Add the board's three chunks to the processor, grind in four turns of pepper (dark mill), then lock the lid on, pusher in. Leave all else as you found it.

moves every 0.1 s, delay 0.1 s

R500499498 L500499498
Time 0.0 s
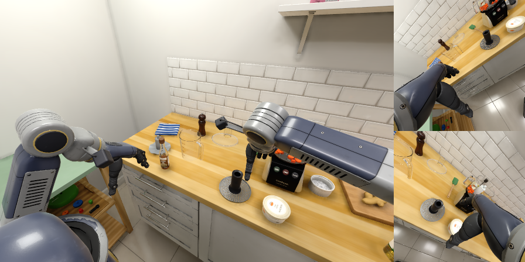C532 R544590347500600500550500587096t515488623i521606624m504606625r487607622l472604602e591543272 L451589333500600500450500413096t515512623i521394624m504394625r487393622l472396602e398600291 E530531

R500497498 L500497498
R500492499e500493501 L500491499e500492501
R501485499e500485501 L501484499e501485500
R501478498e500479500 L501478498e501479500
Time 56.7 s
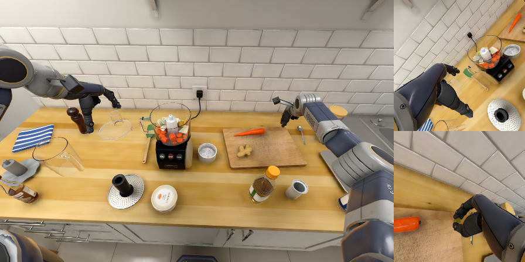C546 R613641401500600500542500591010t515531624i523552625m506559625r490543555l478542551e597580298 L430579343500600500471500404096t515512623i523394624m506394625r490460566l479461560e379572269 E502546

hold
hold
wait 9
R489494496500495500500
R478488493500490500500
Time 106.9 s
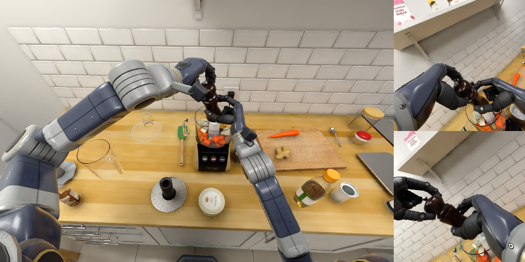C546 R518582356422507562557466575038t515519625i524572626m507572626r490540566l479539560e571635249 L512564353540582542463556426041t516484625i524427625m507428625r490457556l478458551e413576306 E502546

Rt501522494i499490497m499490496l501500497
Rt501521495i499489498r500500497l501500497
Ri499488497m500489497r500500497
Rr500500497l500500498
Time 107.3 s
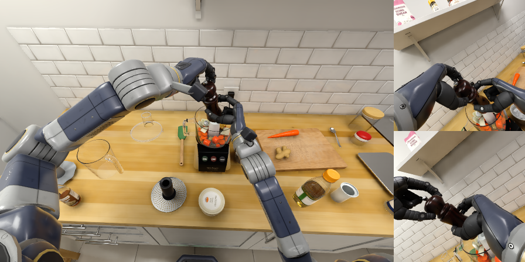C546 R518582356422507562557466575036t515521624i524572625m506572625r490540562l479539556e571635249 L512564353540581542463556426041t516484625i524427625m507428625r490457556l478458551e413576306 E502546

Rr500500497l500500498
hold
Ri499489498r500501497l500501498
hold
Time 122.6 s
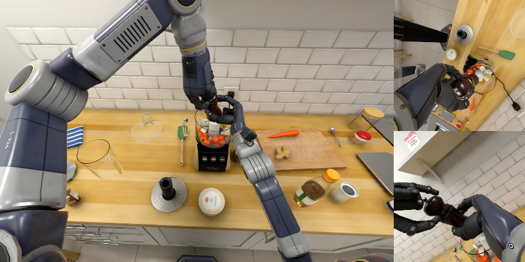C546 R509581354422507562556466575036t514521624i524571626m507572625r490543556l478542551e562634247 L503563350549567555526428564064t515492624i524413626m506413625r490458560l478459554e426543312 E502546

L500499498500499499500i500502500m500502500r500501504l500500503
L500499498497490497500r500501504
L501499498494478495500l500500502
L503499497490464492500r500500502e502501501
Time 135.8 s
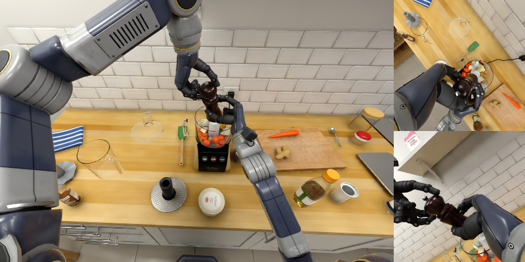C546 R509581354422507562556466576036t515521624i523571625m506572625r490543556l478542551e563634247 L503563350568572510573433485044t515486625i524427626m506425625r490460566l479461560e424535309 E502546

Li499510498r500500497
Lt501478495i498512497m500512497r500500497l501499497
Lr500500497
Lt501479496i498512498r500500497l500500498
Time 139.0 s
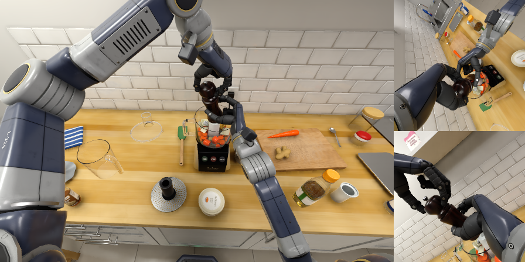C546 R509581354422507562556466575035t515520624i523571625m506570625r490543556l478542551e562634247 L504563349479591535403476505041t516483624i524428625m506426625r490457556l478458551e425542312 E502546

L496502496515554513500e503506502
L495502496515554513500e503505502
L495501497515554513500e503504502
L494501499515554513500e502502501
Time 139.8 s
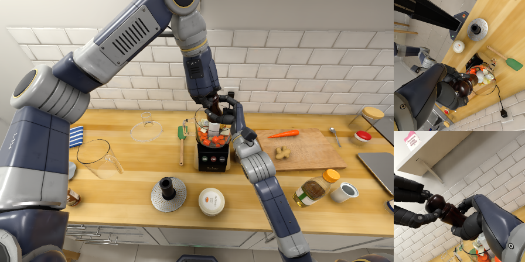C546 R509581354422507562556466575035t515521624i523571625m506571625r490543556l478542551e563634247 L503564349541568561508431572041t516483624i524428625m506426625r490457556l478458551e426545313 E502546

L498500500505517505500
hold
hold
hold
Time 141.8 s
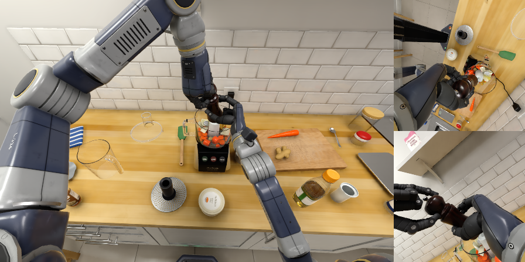C546 R509581354421507562556466576035t514521624i523571625m507571625r490543556l478542551e563634247 L503564349549567555526428564051t515488625i524423626m506421626r490458556l478458551e426545313 E502546

Lt500503500m500495500r500501504l501502506
Lr500500503l501501504
L500499498500498499500r500500502l501501504
Rt504522495 L501499498497488497500r500500502
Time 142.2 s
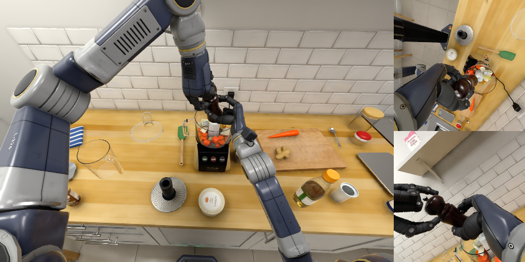C546 R509581354421507562556466576035t514521624i523571625m507571625r490543556l478542551e563634247 L503564349549567555526428564063t515493625i524414626m506414626r490460562l479461558e426545313 E502546

L502499497493475494500r500500502
L504499497489461491500r500500502e501500500
L506498498487452488500r500500502e501498500
L506497498486447487500e501499500
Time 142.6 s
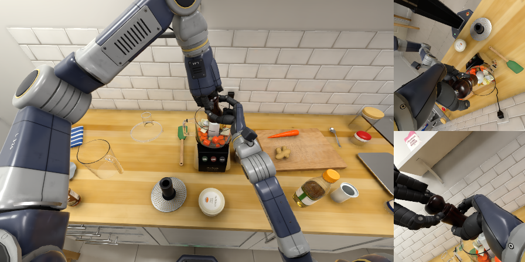C546 R518582356421507561556466576035t515521624i523571625m507571625r490543556l478542551e572635248 L512565351529570565486436576063t515493625i524414626m506414626r490460565l479461559e436546314 E502546

L505497499485446487500r500500501e501499500
L504498500485447487500e498498499
L503498502485447487500e498497499
L502497503485446487500
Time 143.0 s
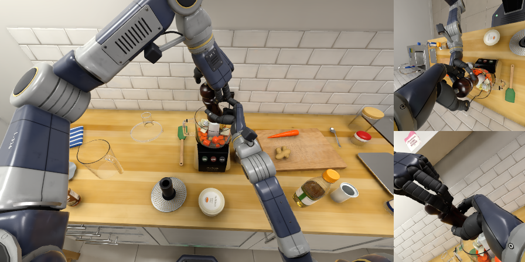C546 R509581354421507562556466576035t515521624i523571625m507571625r490543556l478542551e563634247 L504564350492583556423460549063t515493625i524414626m506414626r490460566l479461559e427544312 E502546

L502497503485446487500e498495498
L501498503486446487500
L499498503486446487500
L498498503486447487500e496493497
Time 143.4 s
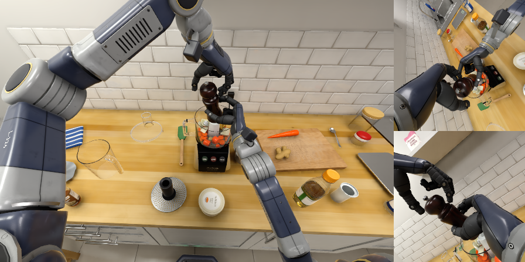C546 R509581354421507562556466576035t515521624i523571625m507571625r490543556l478542551e563634246 L504563350477595521404481480063t515493625i524414626m506414626r490460566l479461559e426542312 E502546

L498499503485447487500
L497499503485446487500e498493497
L496500502485446487500
L495500501486446487500e497493497
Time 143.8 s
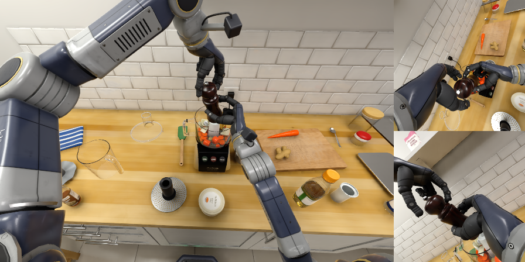C546 R509581354421507562556466576035t515521624i523571625m507571625r490543556l478542551e563634246 L504563351494599485444484419063t515493625i524414626m506414626r490460566l479461559e425539310 E502546

L495500500486446487500e498493497
L494500498485446487500e499495498
L495501497485447487500e500497499
L496501497485447487500e501497499
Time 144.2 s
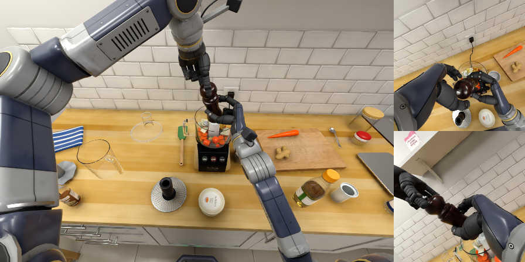C546 R509581354421507562556466576035t515521624i523571625m507571625r490543556l478542551e563634247 L503563351531591474515468406063t515493625i524414626m506414626r490460566l479461559e423536309 E502546

L497501496485446487500e502498500
L497501495485446487500e502500501
L498501495485449488500e502501501
L498501495488459490500e503501501
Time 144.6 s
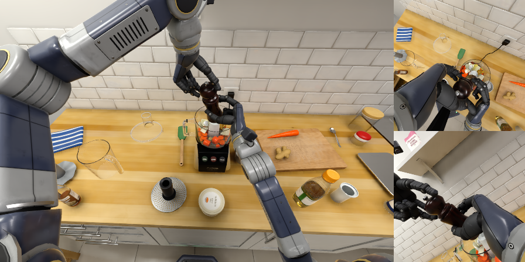C546 R509581354421507562556466576035t515521624i523571625m507571625r490543556l478542551e563634246 L503564350563578494567443452063t515493625i524414626m506414626r490460566l479461559e423535309 E502546

L499500496492471493500t500496500i500504500m501505500e502501501
L500499497496485497500t500489500i500511500m501512500
Li500511500m500512500
Lt500490499i500512499m500511499
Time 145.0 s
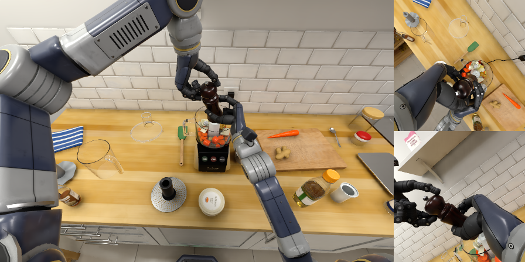C546 R518582356421507561556466576035t515521624i523571625m507571625r490543556l478542551e572635248 L512565352568573510573434484049t515486625i524422626m507422626r490460566l479461559e432537311 E502546

L500500499500500500500t500502499i500506499
Lt500497499i499502499m500503498
Lt500486498i499504499m500505498r500500498l500499498
Lt501477496i499507499m500508498r500500497l501500497
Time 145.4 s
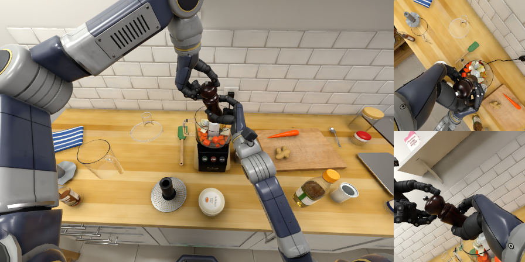C546 R509581354421507562556466576035t515521624i523571625m507571625r490543556l478542551e563634247 L503564350568573510573434485044t515486624i524427625m506426625r490460566l479461559e424535309 E502546

Lt501477496i499509499m499509498r500500497l501500497
Li499511498m499512497r500500497l501500497
Li499512498r500500497
Lt502479496r500500497l500500498
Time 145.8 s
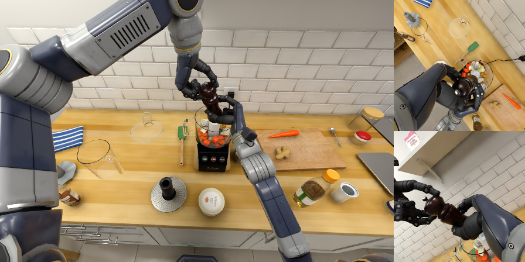C546 R509581354421507562556466576035t514521624i523571625m507571625r490543556l478542551e563634247 L503564350568573510573434485041t515483624i524427625m506426625r490460562l479461555e424535309 E502546

Lr500499497l500500498
hold
Lr500499498l500499498
hold
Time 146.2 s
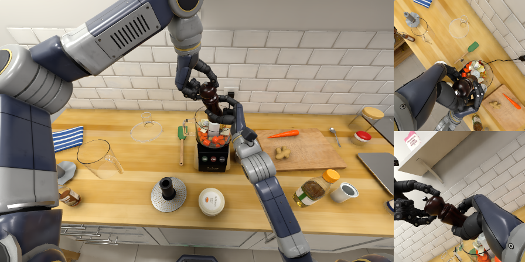C546 R509581354421507561556466576035t514521624i523571625m507571625r490543556l478542551e563634247 L503564350568573510573434485041t515483624i525427625m506426625r490459558l479461553e424535309 E502546

hold
Rt505522494i499490498m499490496 Lt502478496r499499499l500499499
hold
hold
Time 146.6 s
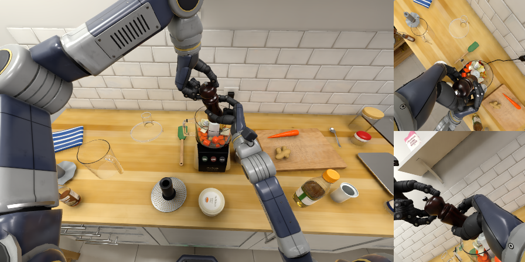C546 R509581354421507561556466576035t514521624i523571625m506571625r490543556l478542551e563634247 L503564350568573510573434485041t515483624i525428625m506426625r490458557l478459551e424535309 E502546

Lr500499499l500499499
hold
L500499499501503500500
L500499500503514503500
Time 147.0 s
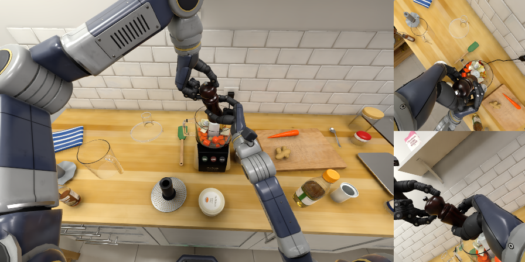C546 R509581354421507561556466576035t514521624i523571625m506571625r490543556l478542551e563634247 L503564350568573510573434484041t515483624i525428625m506426625r490458556l478458551e424535309 E502546

L501499501507526506500
L502498501511540509500e501499500
L503498502514549511500
L503498501515553512500e500500500
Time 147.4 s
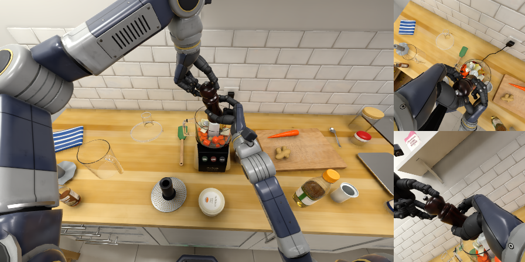C546 R509581354422507562556466575035t515521624i523571625m506571624r490543556l478542551e563634246 L503563351559580489563446444041t518483624i525427626m505427625r490458556l478458551e424535309 E502546

L504498500516554513500
L504498499516554513500t498478495i498511497m501510497r500499500
L505498498516554513500e501504502
L505498498516554513500e500503501
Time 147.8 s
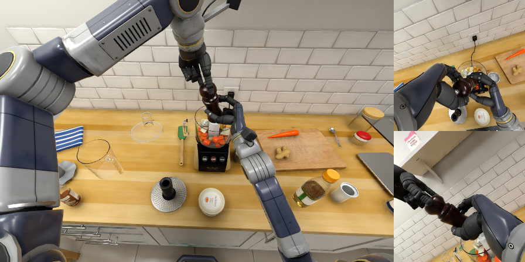C546 R518582356422507562556466575035t515521624i523571625m506571624r490543556l478542551e571635248 L512564352526593473506471405041t517483624i524427625m506427625r490457556l478458551e433537311 E502546

L504499496515554513500e501505502
L504499495515554512500e501507503
L503499495515554512500e501508503
L502500494516554513500t498478496e501509503
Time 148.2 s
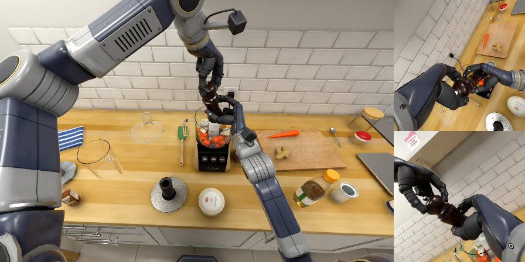C546 R509581354422507562556466575035t515521624i523571625m506571624r490543556l478542551e562634246 L504563350490599489436485424041t517483624i524427625m506426625r490457556l478458550e425538310 E502546

L501501493516554513500e502509503
L500501493515554513500e502509503
Rt503522495m500491498 L499501493514554513500e503509503
L498501494515554513500e503508503
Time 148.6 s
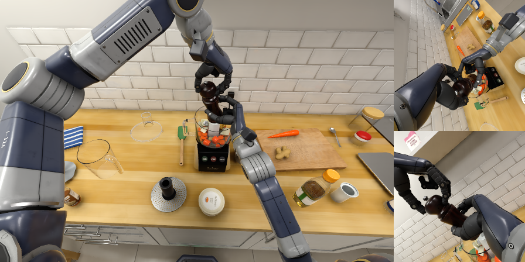C546 R509581354422507562556466575035t515521624i523571625m506570624r490543556l478542551e562634246 L504563350477593527403479490041t516483624i524428625m506426625r490457556l478458550e425541311 E502546

L497502494515554513500e501507502
L496502495515554513500e502506502
L494501497515554513500e503505502
L494501498515554513500e504503502
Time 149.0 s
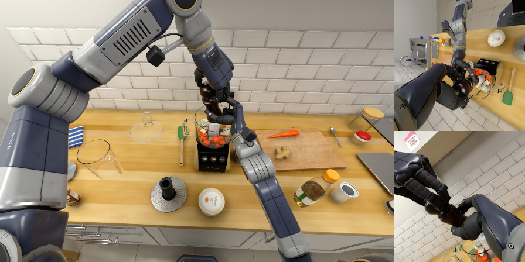C546 R509581354422507562556466575035t515521624i523571625m506570625r490543556l478542551e562634246 L504564349497580559429457555041t516483625i524428625m506426625r490457556l478458550e426544312 E502546

L494501499515554514500e503501501
L494501500515554514500t498478495i498511498m501511497e501499500
L495501501514550513500e502497500
L496500501512540510500
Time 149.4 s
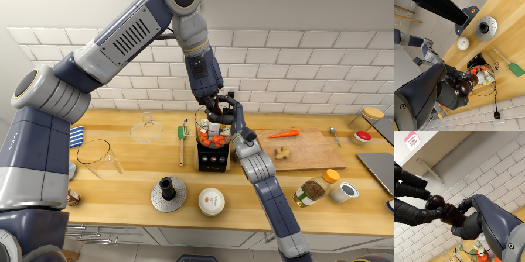C546 R509581354422507562556466575035t515521624i523571625m506571625r490543556l478542551e562634247 L503564349535569563496434575041t515483624i524427625m506426625r490457556l478458550e426545313 E502546

L498500500508528507500
L499499500504514504500
hold
hold
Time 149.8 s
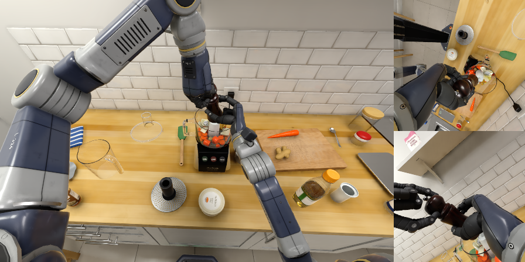C546 R518582356422507562556466575035t515521624i523571625m506571625r490543556l478542551e571635248 L512565351550567555526428565041t515483624i524427625m506426625r490457556l478458550e436546314 E502546

L500500498501500500500
hold
hold
hold
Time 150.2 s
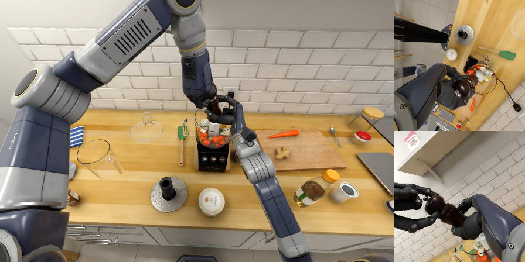C546 R509581354422507562556466575035t515521624i523571625m506571625r490543556l478542551e562634246 L503564349550567555526428564041t515483624i524427625m506426625r490457556l478458550e427545313 E502546

hold
hold
L500499499
hold
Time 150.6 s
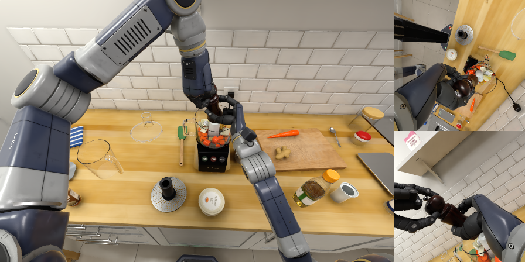C546 R509581354422507562556466575035t514521624i523571625m506571625r490543556l478542551e562634246 L503564349549567555526428564041t515483624i524427625m506426625r490457556l478458550e427545313 E502546

hold
hold
Lt499484497i499509498m500509498
Lt500494499i499503499m500503499
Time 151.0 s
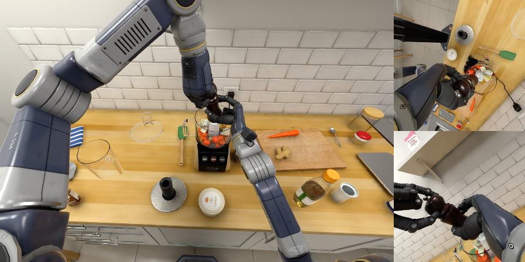C546 R509581354422507562556466575035t515521624i523571625m506571625r490543556l478542551e562634247 L503564349549567555526428564041t515483624i524427625m506426625r490457556l478458550e427545313 E502546

Lt500501500i500499500m500499500
Lt500502500i500498500m500498500
Lt500503500i500497500m500497500
Lt500503500i500496500m500496500
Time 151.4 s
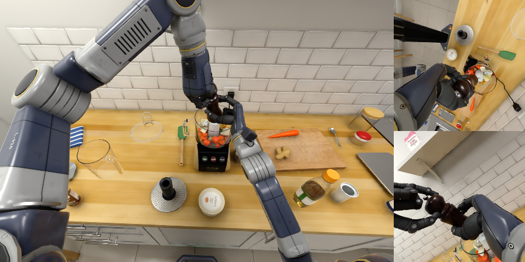C546 R509581354422507562556466576035t515521624i523571625m506571625r490543556l478542551e563634247 L503564349549567555526428564046t515486624i524425625m506424625r490457556l478458550e427545313 E502546

Lt500508500i500489500m500490500r500502503l501502504
Lt500506500r500501503l501503504
Rt502522494 Lm500495500r500502506l500501504
Lr500501504l500501502
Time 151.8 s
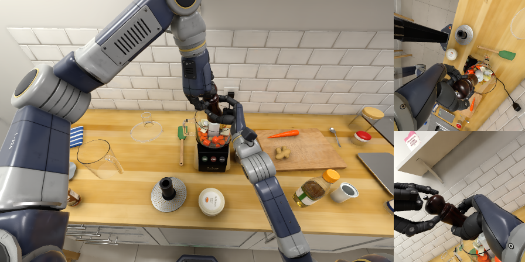C546 R509581354421507562556466576035t515521624i523571625m506571625r490543556l478542551e563634247 L503564349549567555526428564062t515492625i524415625m506414625r490458559l479460554e427545313 E502546

L500500498500498499500l500500502
L501499498497489497500t500499500r500500502
L502499498493477494500t500499500r500500502l501500502
L503499497490463491500r500500502e500500500
